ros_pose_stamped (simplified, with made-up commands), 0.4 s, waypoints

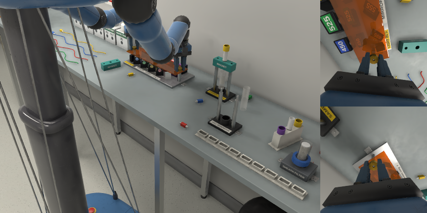R 620 -7 85, 0 0 -100, -84 54 0, 24. L 670 334 84, -1 0 -100, -82 57 0, 24. Base. Camera -565 -799 824, 65 50 -56, 61 -79 0
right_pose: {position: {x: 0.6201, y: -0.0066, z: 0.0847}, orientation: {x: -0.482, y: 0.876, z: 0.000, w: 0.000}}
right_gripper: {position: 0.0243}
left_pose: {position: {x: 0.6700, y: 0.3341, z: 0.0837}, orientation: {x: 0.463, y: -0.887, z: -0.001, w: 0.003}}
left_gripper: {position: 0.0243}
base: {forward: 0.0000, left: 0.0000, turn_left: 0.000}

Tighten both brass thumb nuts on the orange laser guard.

right_pose: {position: {x: 0.6211, y: -0.0068, z: 0.0843}, orientation: {x: -0.067, y: 0.998, z: 0.000, w: 0.000}}
right_gripper: {position: 0.0003}
left_pose: {position: {x: 0.6713, y: 0.3348, z: 0.0842}, orientation: {x: 0.087, y: -0.996, z: 0.002, w: -0.001}}
left_gripper: {position: 0.0000}
base: {forward: 0.0001, left: -0.0001, turn_left: 0.000}
